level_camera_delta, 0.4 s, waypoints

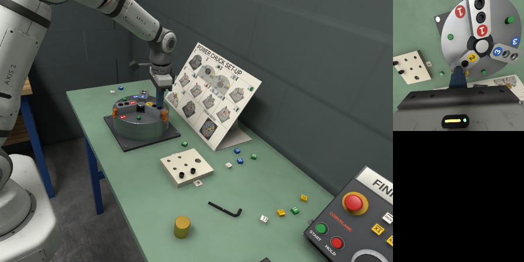R -75 472 817, 1 100 0, -40 0 92, 0. Base. Camera 1474, 7 58 81, 99 -12 0

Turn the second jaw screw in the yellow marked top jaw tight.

R501511499500490500501 B500500500
